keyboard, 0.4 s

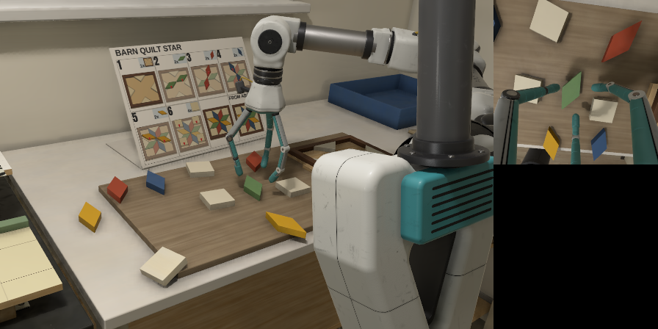R 61 473 1012, 0 100 1, 98 0 21, 70, tips 0 -41 200, 36 21 200, -36 21 199. Base. Camera 1316, 3 41 91, 100 -7 0

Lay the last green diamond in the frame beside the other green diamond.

> a2 f5 s2 q1
